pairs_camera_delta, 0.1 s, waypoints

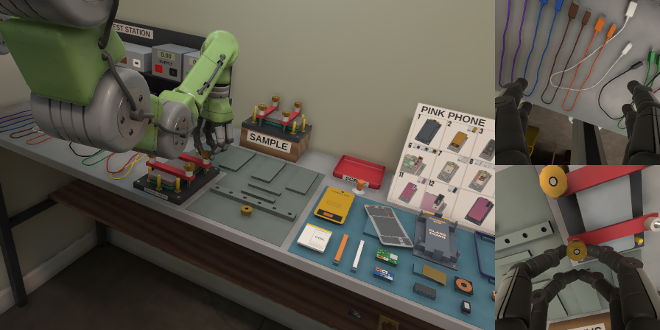R -93 -37 945, -12 88 47, -75 -39 54, 20, tips 18 -18 146, 18 17 147, -18 6 142, -18 -5 142. L -566 -246 1085, -11 88 46, 99 12 1, 126, tips 18 74 147, 18 -74 147, -18 -74 147, -18 74 147. Base. Camera 498, 11 -88 -46

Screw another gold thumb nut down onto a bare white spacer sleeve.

R: position x=+6 y=+7 z=-9 rotation rx=-4.8 ry=+36.6 rz=+19.3 grip=-15 thumb thumb_x=+0 thumb_y=+15 thumb_z=-7 index index_x=-1 index_y=-22 index_z=-9 middle middle_x=+0 middle_y=-8 middle_z=-3 ring ring_x=+0 ring_y=+8 ring_z=-4 | L: position x=+0 y=+0 z=+0 rotation rx=+0.0 ry=+0.2 rz=-0.2 | base forward=+0 left=+0 turn_left=+0.0
